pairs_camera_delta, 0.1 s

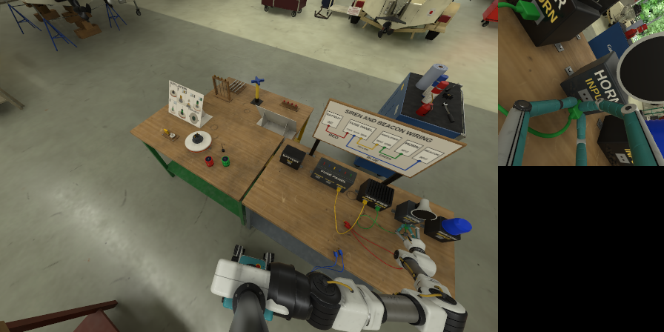R 973 369 1022, 50 -36 79, 84 -1 -54, 10, tips 0 -14 199, 0 2 195, -16 10 199. Base. Camera 1123, -1 -54 -84

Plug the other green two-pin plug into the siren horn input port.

position x=+1 y=-3 z=+0 rotation rx=-1.0 ry=+1.4 rz=-2.2 grip=-10 thumb thumb_x=-2 thumb_y=+18 thumb_z=-7 index index_x=-4 index_y=-3 index_z=-2 middle middle_x=+25 middle_y=-22 middle_z=-13
